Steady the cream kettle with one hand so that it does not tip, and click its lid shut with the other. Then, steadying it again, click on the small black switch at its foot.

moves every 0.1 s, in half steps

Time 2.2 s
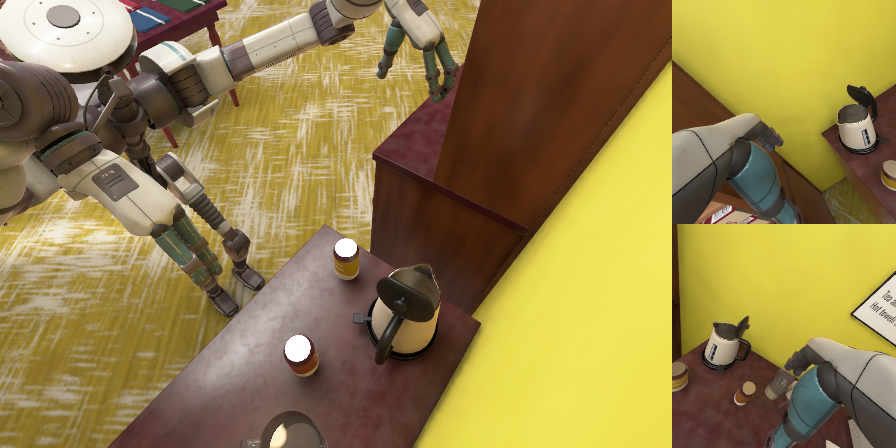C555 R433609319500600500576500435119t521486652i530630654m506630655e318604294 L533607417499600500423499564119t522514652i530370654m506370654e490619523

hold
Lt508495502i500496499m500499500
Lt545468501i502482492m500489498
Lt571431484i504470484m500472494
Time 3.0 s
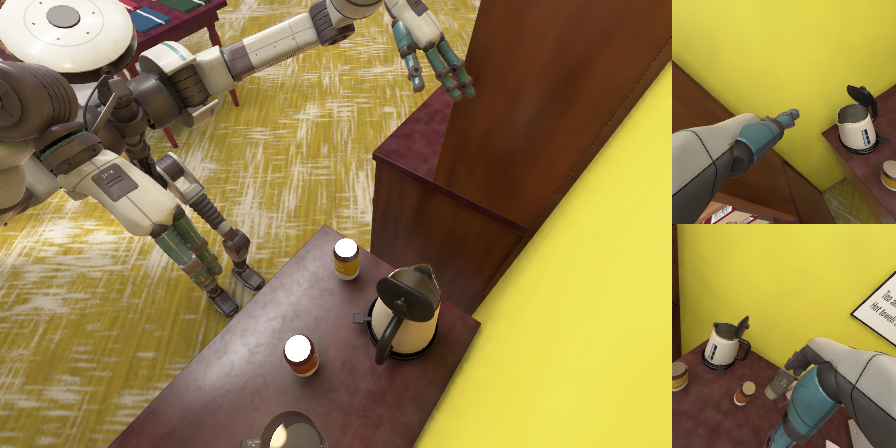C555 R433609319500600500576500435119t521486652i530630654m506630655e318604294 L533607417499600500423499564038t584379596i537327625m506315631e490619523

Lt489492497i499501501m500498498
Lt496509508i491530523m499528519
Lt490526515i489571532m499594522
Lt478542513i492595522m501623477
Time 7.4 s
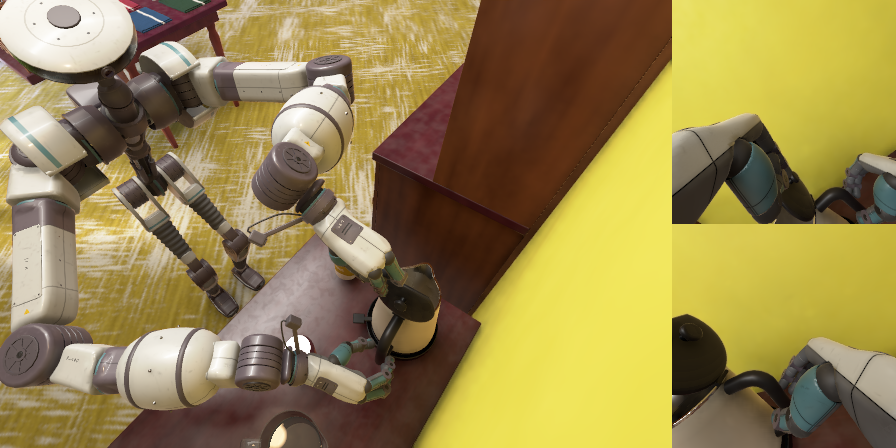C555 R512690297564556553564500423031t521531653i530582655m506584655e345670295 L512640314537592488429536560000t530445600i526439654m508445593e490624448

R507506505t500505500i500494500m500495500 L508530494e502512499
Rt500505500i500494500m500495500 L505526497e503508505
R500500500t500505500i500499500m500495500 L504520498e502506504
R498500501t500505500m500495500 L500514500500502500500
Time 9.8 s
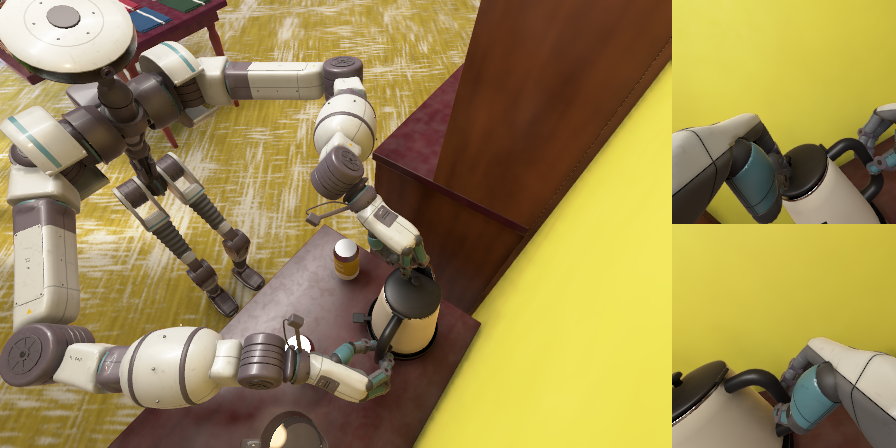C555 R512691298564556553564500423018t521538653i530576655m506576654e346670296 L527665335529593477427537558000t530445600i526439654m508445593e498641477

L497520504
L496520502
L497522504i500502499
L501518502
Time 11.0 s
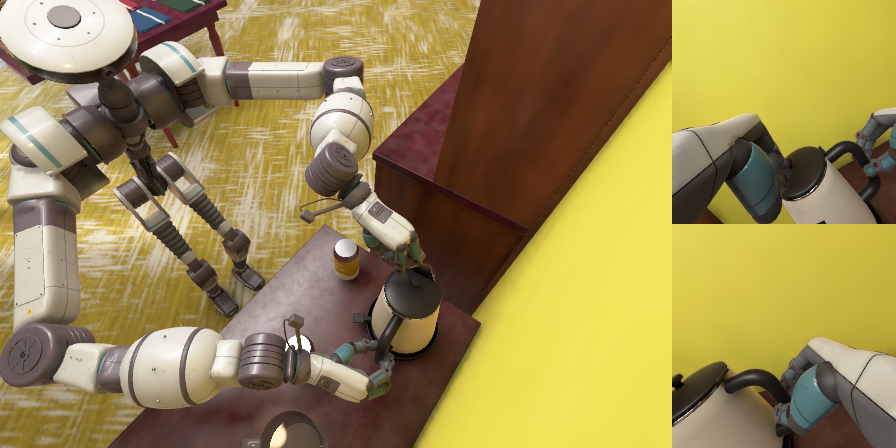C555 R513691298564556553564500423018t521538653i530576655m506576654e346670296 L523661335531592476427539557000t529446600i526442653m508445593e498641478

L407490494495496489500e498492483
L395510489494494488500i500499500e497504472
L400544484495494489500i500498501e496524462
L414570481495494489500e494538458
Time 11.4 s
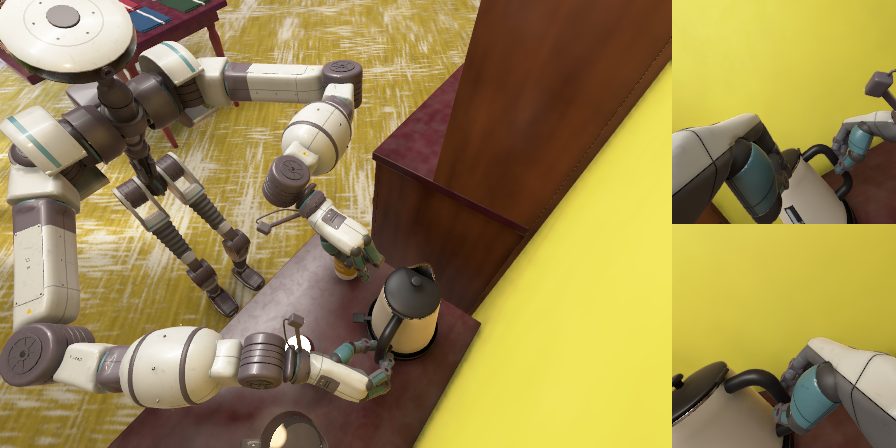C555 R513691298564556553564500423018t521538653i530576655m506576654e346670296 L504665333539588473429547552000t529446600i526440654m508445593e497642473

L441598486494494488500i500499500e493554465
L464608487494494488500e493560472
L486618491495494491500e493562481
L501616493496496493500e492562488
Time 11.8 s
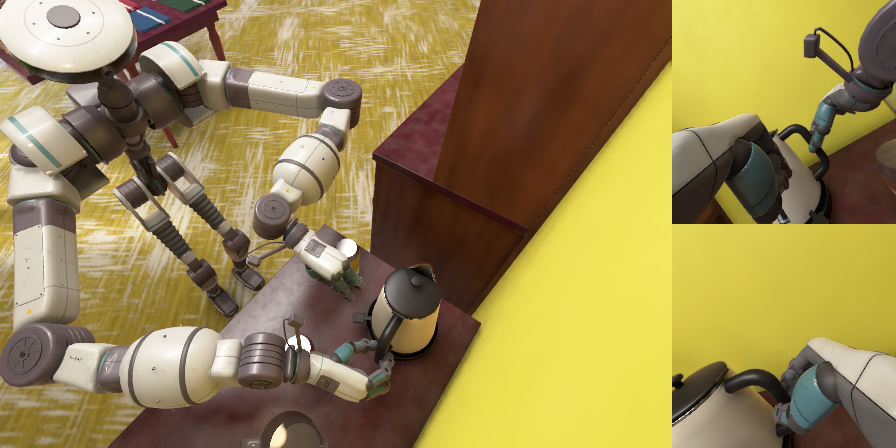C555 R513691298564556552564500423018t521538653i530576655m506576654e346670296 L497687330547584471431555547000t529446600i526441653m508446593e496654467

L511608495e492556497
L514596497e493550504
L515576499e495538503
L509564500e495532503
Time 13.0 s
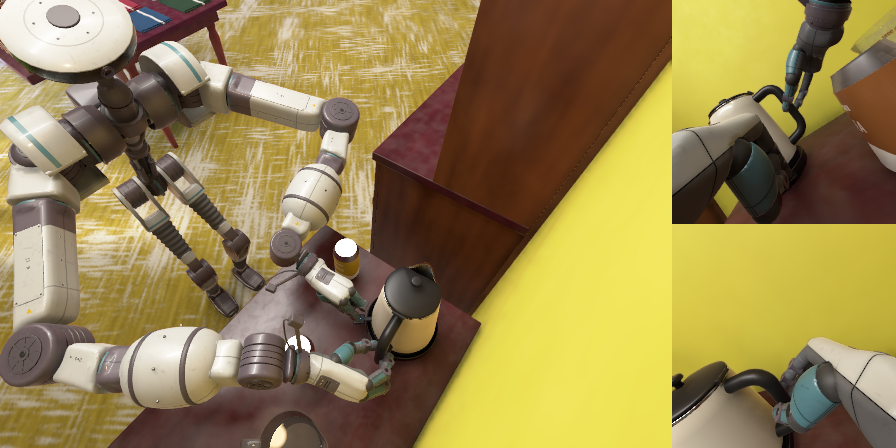C555 R513691298564556553564500423018t522538653i530576655m506576654e346670296 L500715330548583471431556546000t529446600i526440654m508446593e493669467

hold
hold
Rt502511497i500492497m500497499 L498492501
Rt500504499i500497499m500499500 L495482503i499498501
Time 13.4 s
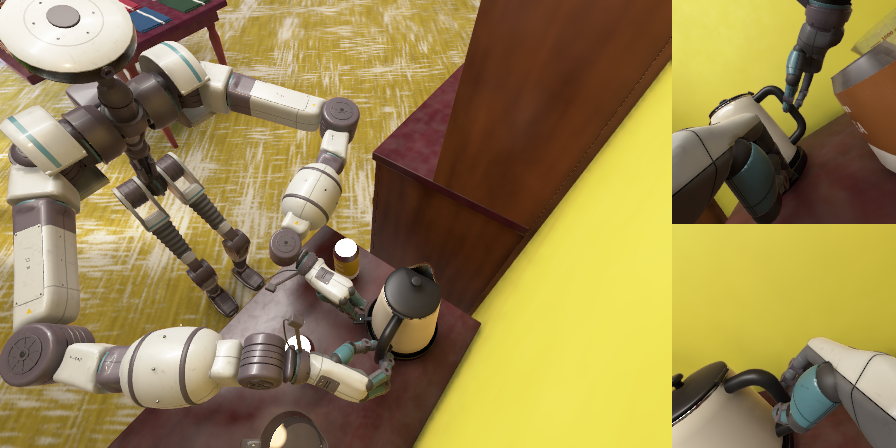C555 R513691298564556553564500423018t522538653i530576655m506576654e346670296 L500714330548583471431556546000t529446600i526441653m508446593e493669467

Rt500499500i500501500m500501500 L489470505
L482464509i500499500e504480500
Rt500499500i500501500m500501500 L477460512
R497498499i500501500m500501500 L475458513
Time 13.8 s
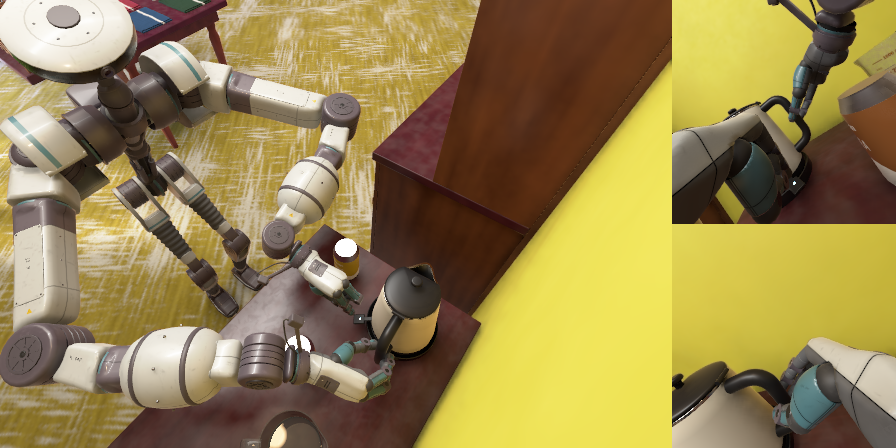C555 R512690298564556553564500423022t521536654i530578655m506578654e346670296 L496707332548583471431556546000t529446600i526441653m508446593e494666468

R488490490t500497500i500503500m500503500 L473460514
R476478479t500494500i500508500m500507500 L471460513e504484503
R458462467t500492500i500509500m500509500 L467460515e504480498
R448452459t500491500i500510500m500511500 L467462515e504480498
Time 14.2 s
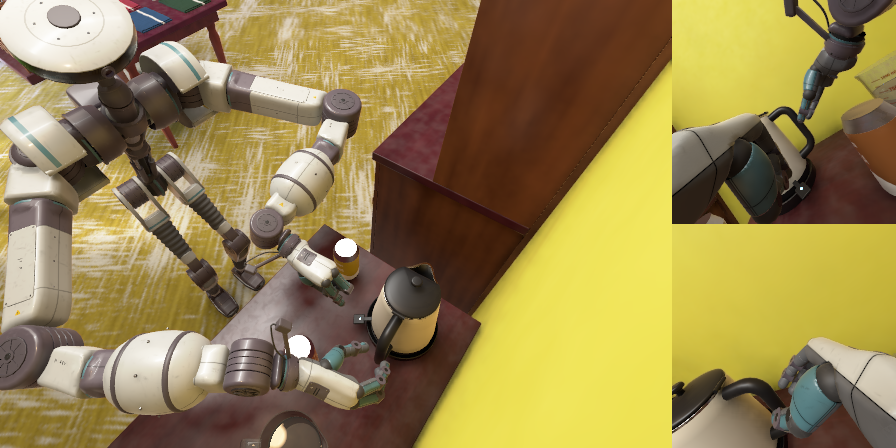C555 R507685293564556552563500423037t521529654i530587655m506586654e342668294 L490699335548583471431556546000t529446600i526441653m508446593e495663468

R444450457t500490500i500510500m500511500 L469468514e502486499
R451448462t500489500i500510500m500511500 L474472511e501488497
R462460470t500489500i500510500m500511500 L480480508e501490497
R473476478t500489500i500510500m500511500 L488488506
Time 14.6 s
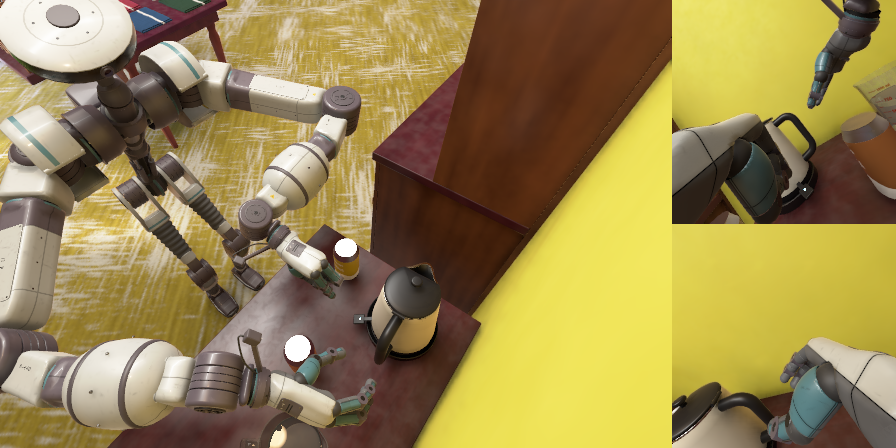C555 R497676286564556552563500423064t521516654i530600655m505601654e333663291 L485694337548583471431556546000t529446600i526441653m508446593e495660468

R486488489t500489500i500511500m500510500 L495492503
Rt501489500i500511500m500510500
R501500502t501489500i500511500m500510500
hold
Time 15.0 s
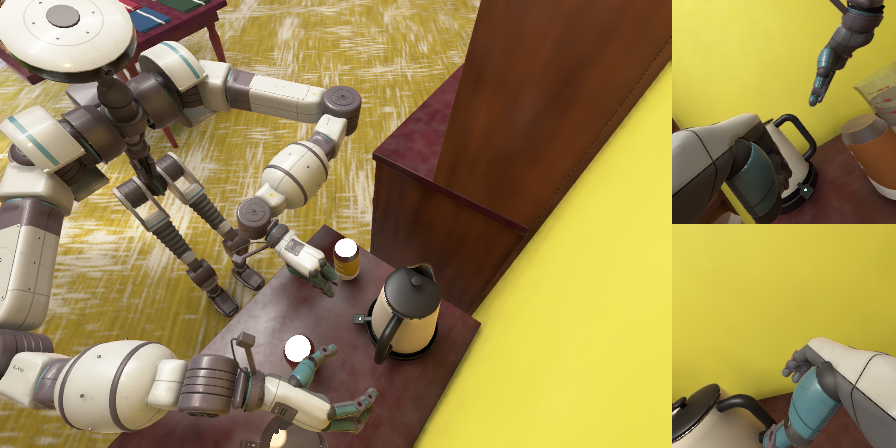C555 R496675285564556552564500423092t522502654i530614655m505614655e331662291 L485693337548583471431556546000t529446600i526441653m508446593e495660468

Ri500503499 L500498500
R500500500
hold
hold
Rt500501500
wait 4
L500498500
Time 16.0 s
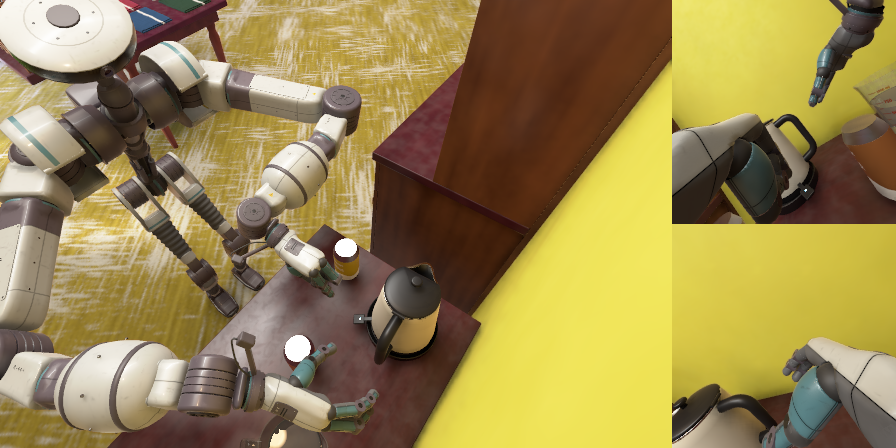C555 R496675285564556553564500423095t522500654i530615654m505616654e331662291 L485693337548583471431556546000t529446600i526441653m508446593e495660468

hold
hold
hold
hold
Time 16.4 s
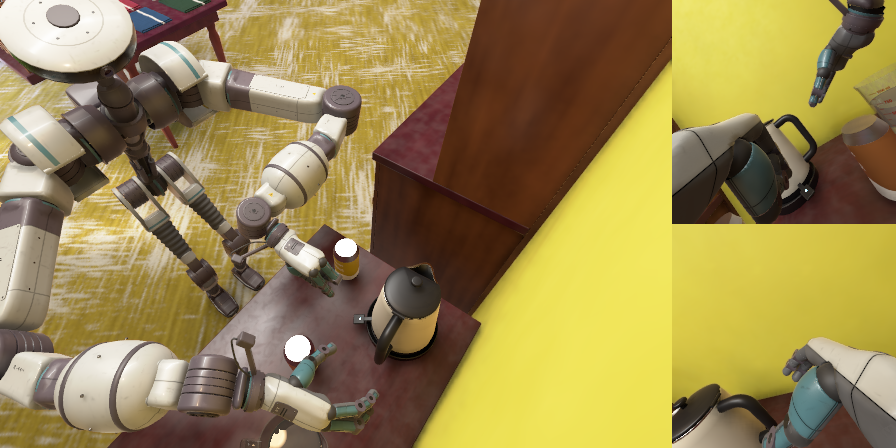C555 R496675285564556553564500423095t522500654i530615654m505616654e331662291 L485693337548583471431556546000t529446600i526441653m508446593e495660468

hold
hold
hold
hold
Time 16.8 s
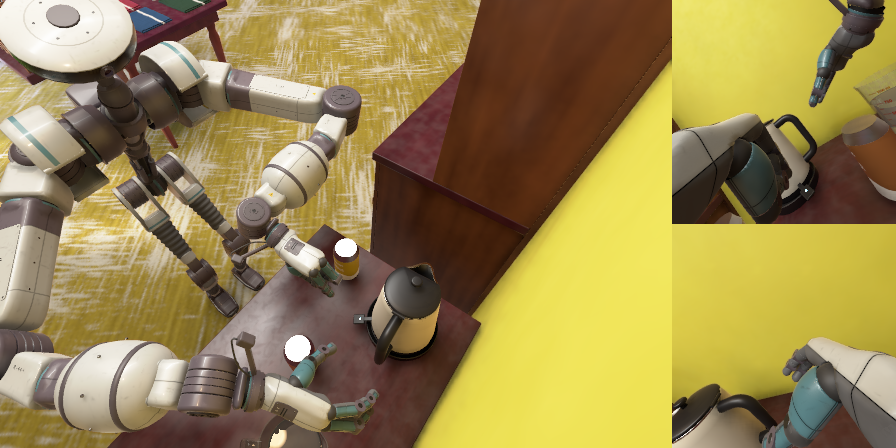C555 R496675285564556553564500423095t522500654i530615654m505616654e331662291 L485693337548583471431556546000t529446600i526441653m508446593e495660468

done
